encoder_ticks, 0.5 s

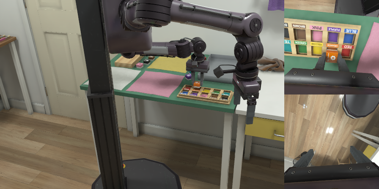R joints -10 111 -4 106 -70 16 110, 386 -478 265, 0 0 -100, 0 100 0, 110. L joints -9 8 -23 109 28 -98 58, 376 144 50, 0 0 -100, -88 47 0, 32. Torso joints 792. Base. Camera 32 -1375 862, 3 87 -49, 99 -7 -7
1932,3316,2001,3253,1254,2233,3300,110,1941,2137,1785,3284,2370,937,2710,32,792,0,0,2048

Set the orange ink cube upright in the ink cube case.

1933,3316,2001,3254,1254,2233,3300,110,1939,2138,1780,3275,2369,950,2710,28,792,0,0,2048
